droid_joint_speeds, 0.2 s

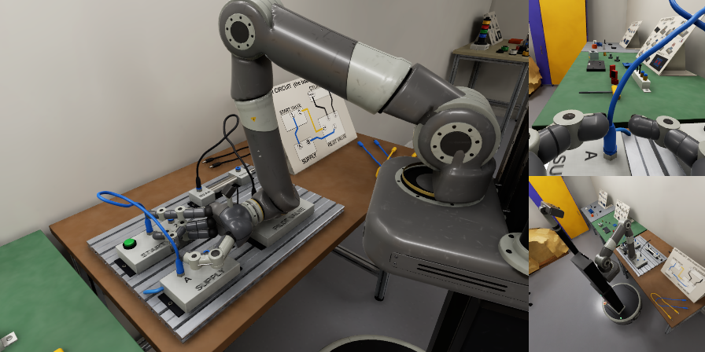R joints -1 62 -8 129 72 120 -138, 509 198 105, 46 89 -6, 89 -46 -1, 18, tips 0 -20 156, 30 119 162, 0 22 160, -30 118 163. Torso joints 781. Base. Camera 136 617 590, 34 -80 -50, -92 -39 -1

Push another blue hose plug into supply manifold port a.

[0.02, 0.00, 0.00, 0.01, -0.02, 0.01, -0.02, 0.79, 0.000, -0.015, 0.008, 0.000, 0.010, -0.006, 0.000, 0.000, 0.000, 0.000, 0.030, -0.025, 0.001, 0.000, 0.000, 0.00]
